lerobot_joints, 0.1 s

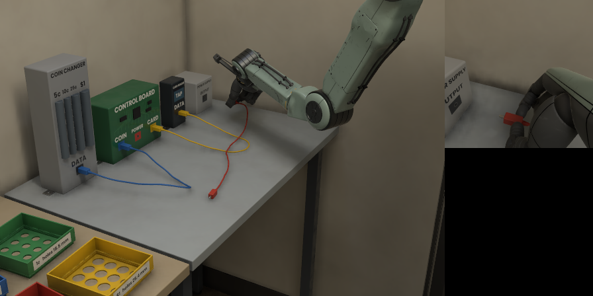R joints 38 22 79 -29 -66 82, 580 -480 43, 44 -14 -89, -30 -95 1, 2, tips 24 39 129, 25 67 131, 8 54 75, -14 52 67. Torso joints 706. Camera 46 1352 782, 27 -86 -42, -95 -30 0
{"j1.pos": 37.7, "j2.pos": 22.1, "j3.pos": 79.1, "j4.pos": -29.0, "j5.pos": -65.9, "j6.pos": 82.4, "grip.pos": 2, "thumb_x.pos": 23.6, "thumb_y.pos": 39.1, "thumb_z.pos": 128.7, "index_x.pos": 25.2, "index_y.pos": 66.6, "index_z.pos": 130.8, "middle_x.pos": 8.2, "middle_y.pos": 54.5, "middle_z.pos": 75.4, "ring_x.pos": -13.6, "ring_y.pos": 51.5, "ring_z.pos": 66.9, "t1.pos": 705.9}

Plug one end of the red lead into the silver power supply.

{"j1.pos": 36.1, "j2.pos": 28.2, "j3.pos": 68.1, "j4.pos": -31.5, "j5.pos": -62.0, "j6.pos": 86.9, "grip.pos": 0, "thumb_x.pos": 25.4, "thumb_y.pos": 59.1, "thumb_z.pos": 118.4, "index_x.pos": 28.9, "index_y.pos": 46.6, "index_z.pos": 116.7, "middle_x.pos": 8.2, "middle_y.pos": 54.5, "middle_z.pos": 75.5, "ring_x.pos": -13.7, "ring_y.pos": 51.4, "ring_z.pos": 66.9, "t1.pos": 705.9}
